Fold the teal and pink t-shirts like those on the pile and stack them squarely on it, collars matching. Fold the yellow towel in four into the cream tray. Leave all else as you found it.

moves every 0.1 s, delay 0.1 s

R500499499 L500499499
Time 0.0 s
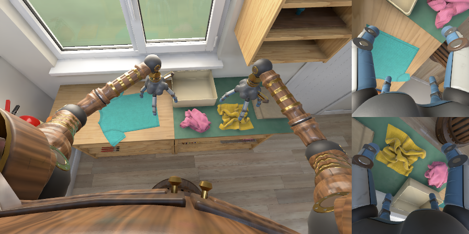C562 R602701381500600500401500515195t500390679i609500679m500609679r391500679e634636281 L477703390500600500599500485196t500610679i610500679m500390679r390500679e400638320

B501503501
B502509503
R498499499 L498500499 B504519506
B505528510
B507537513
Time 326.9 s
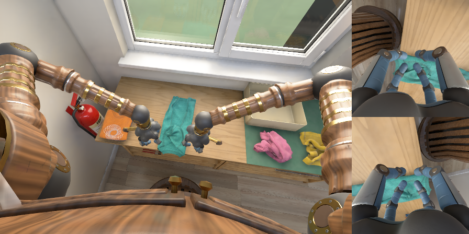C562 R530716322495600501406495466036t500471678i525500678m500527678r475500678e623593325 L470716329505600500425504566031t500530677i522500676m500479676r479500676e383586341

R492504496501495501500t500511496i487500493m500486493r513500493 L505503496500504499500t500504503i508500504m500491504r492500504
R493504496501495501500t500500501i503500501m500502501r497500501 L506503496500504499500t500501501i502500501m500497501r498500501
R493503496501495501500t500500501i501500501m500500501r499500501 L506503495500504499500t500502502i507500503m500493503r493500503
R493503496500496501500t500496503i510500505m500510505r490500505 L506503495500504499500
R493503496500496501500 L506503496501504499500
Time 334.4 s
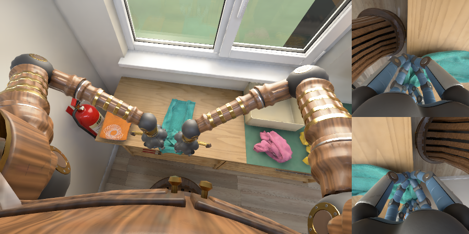C562 R516719314493600501415495447003t500489680i513500680m498512679r484500677e609598331 L479719321507600499437506577000t500508681i510502682m498489680r485500678e388596341

R501489499498506501500 L500489499498494500500
R502485500497509502500 L501484500497491500500
R502482500496510502500 L502481501496489500500
R503479502496512502500 L502479502496488500500
R503479503496514502500 L502479504495487499500
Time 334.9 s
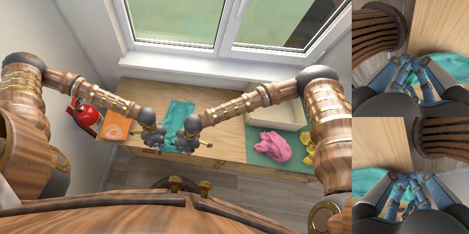C562 R516711315490599497408490463003t500489680i513500680m498512679r484500677e616595328 L479711321508599494424510564000t500508681i510502682m498490680r485500678e383592339

R503479504495514502500 L502479505495486499500
R503480504494514502500 L502480505495486500500
R503481507494514501500 L502481506494486501500
R504482509494513500500 L503482508494486502500
R505483511494513500500e509491497 L504483511494487503500
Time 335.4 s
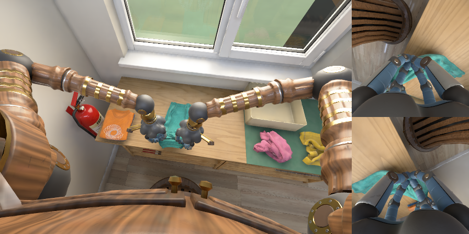C562 R517701318486599491402485488003t500489679i512500680m498512679r484500677e623593325 L480701325510599487411515543000t500508681i510502682m497490680r485499678e379589337

R505484512494514500500e509491497 L504484512494487503500
R504486512494513500500 L504486513495487502500
R504488512495511499500 L504488512495489502500
R503490510496508499500 L504490510496491502500
R503493507497506500500 L503493508497494501500
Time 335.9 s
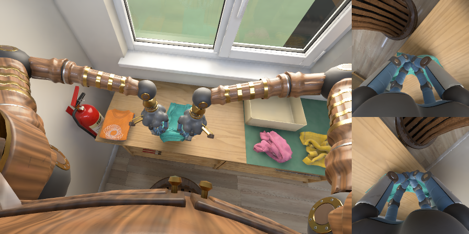C562 R519693325484597484402486513003t500489679i510498679m498512679r484500677e627590323 L482693331510597479403514520000t500508681i510501682m497490680r486499678e379586338

R502496503498504500500 L501496503499497500500
R501499500
hold
hold
hold
hold
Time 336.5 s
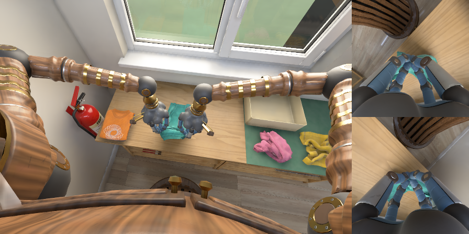C562 R520692327483597482402487517003t500489679i510498679m498512679r484500677e628589323 L483692333511597478402514515000t500508681i510501682m497490680r486499678e379586338

hold
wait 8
R501497504500501500500 L502498504499498501500
R502495510499503500500 L503495511498497502500
R504494516497504500500 L504494516498496502500
R504494520497505499500 L505494520498495502500
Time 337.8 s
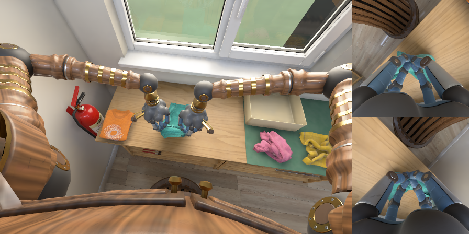C562 R520691330483597481403487520003t500489679i510498679m498512679r484500677e629589323 L483691337509597476402513512000t500508681i510501682m497490680r486499678e380585339

R505494523497506499500e497496504 L505494523497494502500e511496508
R505495525496507499500e496496504 L505495525497493502500
R505496525496507499500 L506496526497493502500
R505498525497507499500 L507497526497493502500
R506499526497508498500 L507499526497492503500
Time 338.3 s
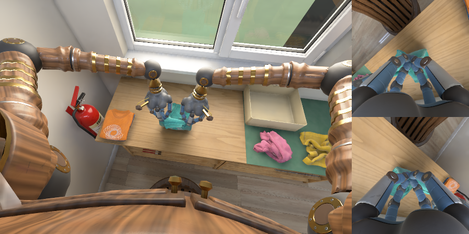C562 R522688343482595476406491533003t500489679i510498679m498512679r484500677e627587324 L486688350509595471400509499000t500508681i510501682m497490680r486499678e385584343

R507502526496508497500 L507502526497492504500
R507504527496508497500e488502507 L507504527498492504500e521502512
R507505527497507498500e487502507 L507505526498493504500e522502512
R507506526497507498500e487504507 L507506526498493504500e523505511
R507508525497508497500e485507507 L507508525498492504500e524508510
